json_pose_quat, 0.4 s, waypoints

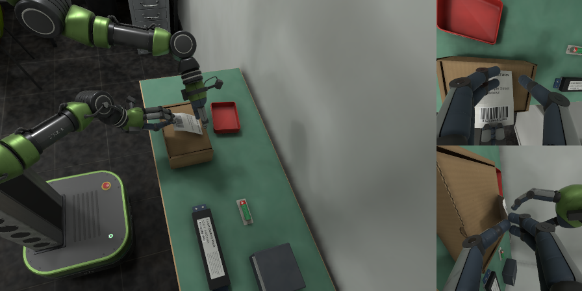R 495 -8 135, 96 1 -27, 27 0 96, 0, tips 0 -6 145, 12 6 147, -12 6 145. L 598 -28 138, 18 -20 -96, 1 -98 21, 30, tips 0 24 146, 12 -23 147, -12 -23 147. Base. Camera 427 -537 876, 22 47 -86, 96 -27 10
{"right": {"position": [0.495, -0.008, 0.135], "rotation": [0.424, 0.562, 0.566, 0.430], "gripper": 0.000, "thumb": [0.000, -0.006, 0.145], "index": [0.012, 0.006, 0.147], "middle": [-0.012, 0.006, 0.145]}, "left": {"position": [0.598, -0.028, 0.138], "rotation": [0.103, 0.991, 0.016, 0.087], "gripper": 0.030, "thumb": [0.000, 0.024, 0.146], "index": [0.012, -0.023, 0.147], "middle": [-0.012, -0.023, 0.147]}, "base": [0.000, 0.000, 0.000]}

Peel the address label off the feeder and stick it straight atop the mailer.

{"right": {"position": [0.491, -0.006, 0.120], "rotation": [0.421, 0.560, 0.572, 0.427], "thumb": [0.000, 0.002, 0.141], "index": [0.012, -0.003, 0.142], "middle": [-0.012, -0.002, 0.141]}, "left": {"position": [0.596, -0.028, 0.126], "index": [0.012, -0.023, 0.146]}}
